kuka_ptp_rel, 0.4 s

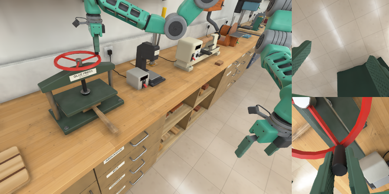R joints 99 -36 59 87 128 138 -79, -55 -608 1201, 1 -3 -100, -95 -31 0, 20. L joints -29 26 -4 70 143 113 172, 475 -25 1070, 0 0 -100, 0 100 0, 104. Torso joints 635. Base. Camera 711 -455 1499, -78 13 -61, 10 99 7

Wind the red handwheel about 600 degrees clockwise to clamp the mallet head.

R: PTP_REL {A1 -14.90, A2 1.83, A3 -9.54, A4 9.78, A5 -5.04, A6 0.01, A7 55.06}
R: GRIP(0.0)
L: PTP_REL {A1 -0.08, A2 0.00, A3 0.00, A4 -0.01, A5 0.05, A6 -0.01, A7 0.09}
